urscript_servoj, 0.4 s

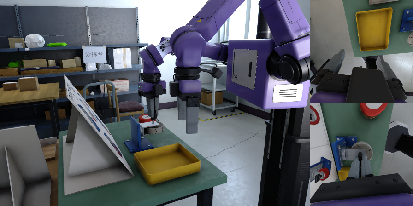R joints 105 0 75 70 -41 -97 -22, 512 76 120, 1 1 -100, -88 -47 -1, 9. L joints 162 -13 -16 117 38 -59 -11, 436 304 165, 0 0 -100, 0 -100 0, 94. Torso joints 736. Camera 575 875 385, -9 -96 -27, -99 10 -3
servoj([1.8349, 0.0039, 1.3037, 1.2241, -0.7158, -1.6947, -0.3813]) # right
rq_move(231) # right
servoj([2.8328, -0.2245, -0.2874, 2.0477, 0.6610, -1.0370, -0.1875]) # left
rq_move(0) # left
set_torso([0.736])

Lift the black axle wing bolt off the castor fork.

servoj([1.9230, 0.0442, 1.3288, 1.2270, -0.6076, -1.7871, -0.3755]) # right
rq_move(252) # right
servoj([2.8342, -0.2260, -0.2866, 2.0463, 0.6616, -1.0402, -0.1845]) # left
